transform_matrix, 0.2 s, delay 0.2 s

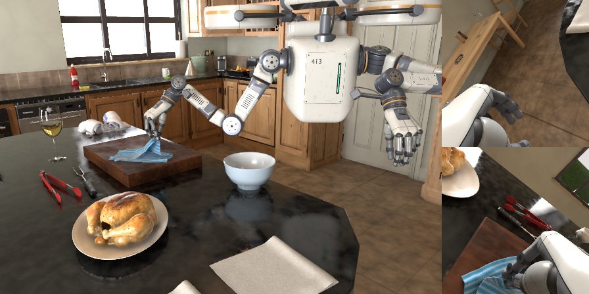R 110 -612 136, 4 -4 -100, 62 -78 5, 0, tips 14 43 125, 25 47 125, 2 49 126, -10 43 56, -22 42 51. L 422 142 172, -3 4 -100, -99 -12 2, 30, tips 15 -24 124, 24 -70 125, 6 -70 125, -10 -40 66, -21 -39 60. Camera 1382 -249 511, -95 -9 -31, -9 100 -2
right matrix: 0.781 0.623 0.037 0.110 0.624 -0.781 -0.039 -0.612 0.005 0.054 -0.999 0.136; gripper: 0.000; thumb: 0.014 0.043 0.125; index: 0.025 0.047 0.125; middle: 0.002 0.049 0.126; ring: -0.010 0.043 0.056; little: -0.022 0.042 0.051
left matrix: 0.119 -0.993 -0.026 0.422 -0.992 -0.120 0.042 0.142 -0.045 0.020 -0.999 0.172; gripper: 0.030; thumb: 0.015 -0.024 0.124; index: 0.024 -0.070 0.125; middle: 0.006 -0.070 0.125; ring: -0.010 -0.040 0.066; little: -0.021 -0.039 0.060

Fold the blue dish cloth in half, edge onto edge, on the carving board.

right matrix: 0.760 0.645 0.081 0.089 0.650 -0.755 -0.089 -0.623 0.004 0.120 -0.993 0.153; thumb: 0.017 0.068 0.115; index: 0.020 0.037 0.121; middle: 0.005 0.037 0.119; ring: -0.010 0.044 0.055
left little: -0.021 -0.039 0.059
